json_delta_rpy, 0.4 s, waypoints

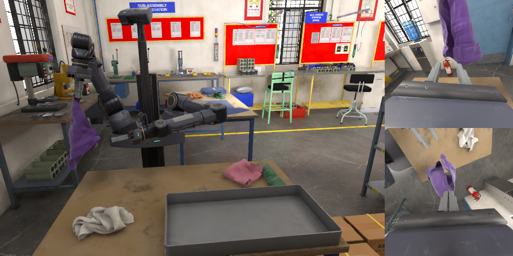R 474 -240 471, 14 -17 -97, 95 -24 18, 2. L 485 -111 261, 25 -96 -10, -92 -21 -32, 40. Base. Camera 1581 164 665, -95 7 -32, 9 100 -3

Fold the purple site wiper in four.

{"right": {"position": {"x": -0.1, "y": -0.2, "z": 0.1}, "rotation": {"roll": 0.0, "pitch": 0.0, "yaw": -0.1}, "grip": 0.00}, "left": {"position": {"x": 22.6, "y": -31.6, "z": 13.4}, "rotation": {"roll": 1.3, "pitch": -8.9, "yaw": -1.5}, "grip": 0.33}, "base": {"forward": 0.0, "left": 0.1, "turn_left": 0.0}}
